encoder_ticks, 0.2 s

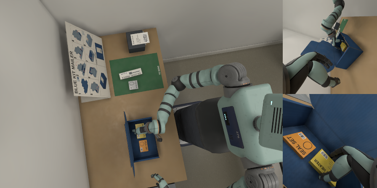R joints 39 16 -42 93 38 -101 85, 508 -45 23, 0 0 -100, 100 -1 0, 52, tips 13 9 105, 17 76 107, 3 71 106. L joints 18 33 4 113 97 -88 -33, 475 224 143, 47 -16 -87, -23 93 -29, 40, tips 13 -13 105, 18 -65 105, 3 -66 105. Torso joints 313. Base. Camera 516 -93 1209, -5 -15 -99, -98 18 2
2497,2231,1568,3109,2484,898,3010,52,13,9,105,17,76,107,3,71,106,2247,2422,2094,3331,3152,1044,1669,40,13,-13,105,18,-65,105,3,-66,105,313,0,0,2048

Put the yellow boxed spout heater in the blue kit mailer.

2492,2232,1561,3099,2471,922,3006,38,12,18,104,17,76,107,3,63,104,2247,2422,2094,3331,3152,1045,1668,40,13,-13,104,18,-65,105,3,-65,105,313,0,0,2048
